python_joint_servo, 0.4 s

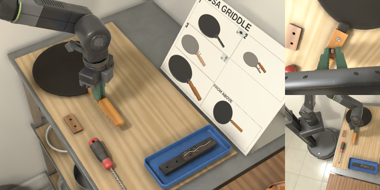R joints 31 39 82 0 59 -124, 470 -318 60, 0 0 -100, 100 5 0, 14. Torso joints 418. Camera -215 -880 996, 58 35 -73, 52 -86 0
arm.servo_j([0.533, 0.681, 1.432, 0.002, 1.031, -2.156])
arm.gripper.move(0.014)
torso.move(0.418)

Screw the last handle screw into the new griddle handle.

arm.servo_j([0.531, 0.680, 1.435, -0.002, 1.025, -2.136])
arm.gripper.move(0.000)
